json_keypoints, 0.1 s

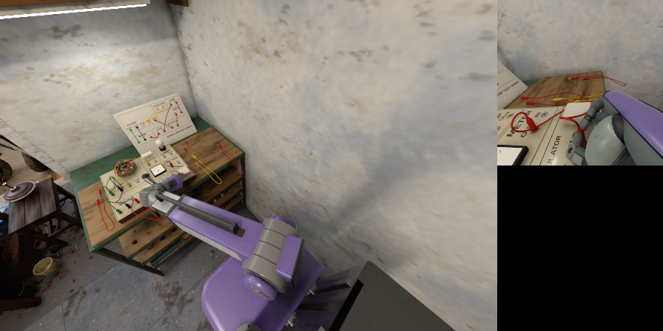R 694 57 929, 73 -13 -67, -18 -98 0, 0, tips 21 37 105, 19 55 102, 7 32 72, -8 28 66, -17 31 57. Base. Head -42 50. Camera 12 120 1673, 48 -43 -76, -67 -74 0
{"arm": {"points": [606.0, 73.0, 1009.4, 695.5, 66.9, 929.1, 691.9, 47.2, 929.1], "thumb": [20.9, 36.7, 104.6], "index": [19.4, 55.3, 102.4], "middle": [6.8, 31.5, 71.6], "ring": [-8.3, 28.4, 65.6], "little": [-17.0, 31.0, 56.9]}, "base": [0.0, 0.0, 0.000], "head": [-0.734, 0.866]}

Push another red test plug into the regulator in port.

{"arm": {"points": [606.8, 73.0, 1004.2, 696.2, 67.1, 923.8, 692.6, 47.4, 923.8], "thumb": [18.9, 54.7, 90.5], "index": [22.4, 41.3, 92.4], "middle": [6.8, 32.5, 69.6], "ring": [-8.3, 28.4, 62.6], "little": [-16.6, 31.0, 57.5]}, "base": [-0.1, -0.1, 0.000]}
